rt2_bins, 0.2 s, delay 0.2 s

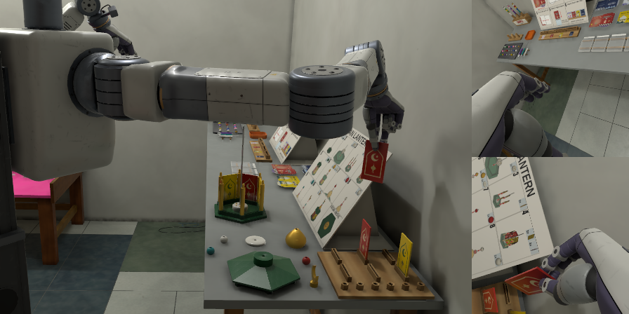R 588 -483 289, 0 -11 -99, 100 0 0, 0, tips 15 41 124, 24 54 126, 6 54 125, -11 42 56, -22 42 51. L 503 368 404, 0 0 -100, -100 0 0, 96, tips 15 12 123, 21 -106 124, 4 -106 125, -13 -107 122, -28 -104 102. Base. Camera -420 -868 528, 75 60 -27, 63 -77 4

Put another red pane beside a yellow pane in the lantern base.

0 125 160 117 128 127 158 255 128 128 128 128 128 128 128 128 128 128 128 128 128 128 128 128 128 128 128 128 128 0 128 128 128 128 128 128 128 128 128 128 128 128 128 128 128 128 128 128
